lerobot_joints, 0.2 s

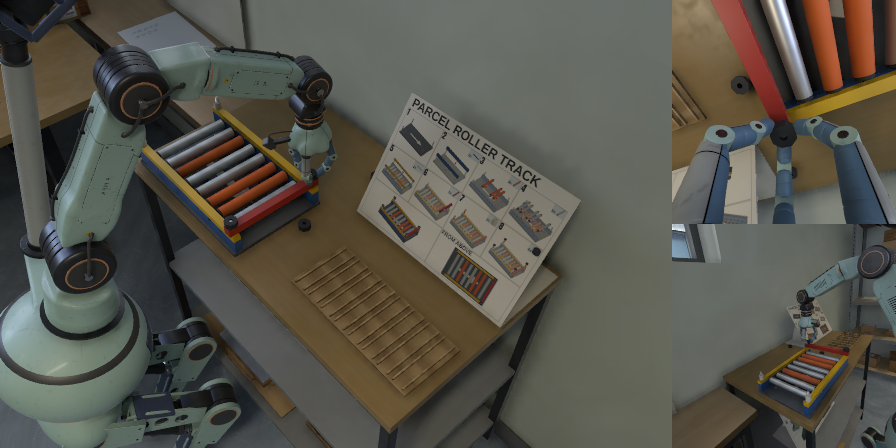R joints -6 11 92 -1 65 -49, 480 45 94, -1 0 -100, 58 82 0, 23, tips 0 -21 145, 17 10 145, -15 9 144. Torso joints 89. Base. Camera 83 -930 1108, 28 60 -75, 90 -43 0
{"j1.pos": -5.7, "j2.pos": 10.6, "j3.pos": 91.9, "j4.pos": -1.3, "j5.pos": 65.0, "j6.pos": -48.5, "grip.pos": 16, "thumb_x.pos": 0.0, "thumb_y.pos": -20.6, "thumb_z.pos": 145.5, "index_x.pos": 17.0, "index_y.pos": 10.3, "index_z.pos": 145.2, "middle_x.pos": -15.3, "middle_y.pos": 9.0, "middle_z.pos": 144.0, "t1.pos": 88.5, "forward.pos": 0.0, "left.pos": 0.0, "turn_left.pos": 0.0}

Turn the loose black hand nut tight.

{"j1.pos": -5.5, "j2.pos": 10.5, "j3.pos": 92.0, "j4.pos": -1.0, "j5.pos": 65.0, "j6.pos": -18.9, "grip.pos": 5, "thumb_x.pos": 0.0, "thumb_y.pos": -7.5, "thumb_z.pos": 139.3, "index_x.pos": 2.2, "index_y.pos": 1.7, "index_z.pos": 136.8, "middle_x.pos": -4.8, "middle_y.pos": 2.0, "middle_z.pos": 138.1, "t1.pos": 88.6, "forward.pos": 0.0, "left.pos": -0.1, "turn_left.pos": 0.0}
